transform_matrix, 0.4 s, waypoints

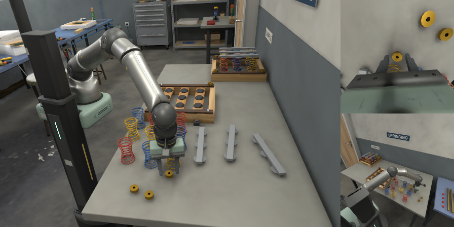R -242 -593 28, 1 0 -100, -50 87 0, 46. Base. Camera -841 -911 628, 79 39 -48, 41 -91 -6
matrix: -0.866 -0.500 0.006 -0.242 -0.500 0.866 0.004 -0.593 -0.007 0.001 -1.000 0.028; gripper: 0.046
base: 0.000 0.000 0.000

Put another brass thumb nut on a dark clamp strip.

matrix: -0.866 -0.500 0.006 -0.242 -0.500 0.866 0.004 -0.592 -0.007 0.000 -1.000 0.018
